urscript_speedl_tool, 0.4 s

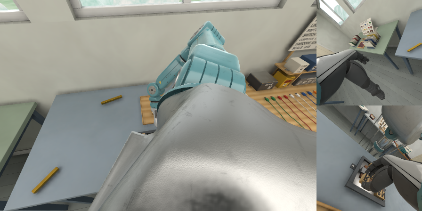R 10 613 339, 0 100 -1, 5 -1 -100, 23, tips 15 27 124, 23 65 125, 6 65 125. L -468 306 -235, 0 100 0, 94 0 -34, 96, tips 15 12 123, 21 -106 124, 4 -106 125. Base. Head -70 51. Camera 685, 0 77 63, 100 0 0

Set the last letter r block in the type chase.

speedl(in_tool([0.015, 0.005, 0.009, 0.01, 0.01, -0.23]), a=5) # right
rq_move(232) # right
set_thumb([0.000, 0.000, 0.000]) # right
set_index([0.000, 0.000, 0.000]) # right
set_middle([0.000, 0.000, 0.000]) # right
speedl(in_tool([0.000, 0.000, 0.000, 0.00, 0.00, 0.00]), a=5) # left
rq_move(0) # left
set_thumb([0.000, 0.000, 0.000]) # left
set_index([0.000, 0.000, 0.000]) # left
set_middle([0.000, 0.000, 0.000]) # left
set_base([0.000, 0.000, 0.000])
set_head([0.00, 0.00])
